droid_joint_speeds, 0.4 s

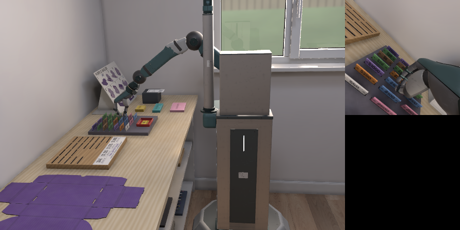R joints -90 41 87 16 0, 50 664 73, 0 -1 -100, 1 100 -1, 8, tips 15 36 124, 24 58 125, 6 59 125. Torso joints 532. Base. Camera -1861 87 698, 94 14 -31, 14 -99 -4

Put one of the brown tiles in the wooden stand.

[0.00, 0.32, -0.42, -0.29, 0.00, 0.91, 0.000, 0.000, 0.000, 0.000, 0.000, 0.000, 0.000, 0.000, 0.000, 0.000, 0.000, 0.000, 0.000]
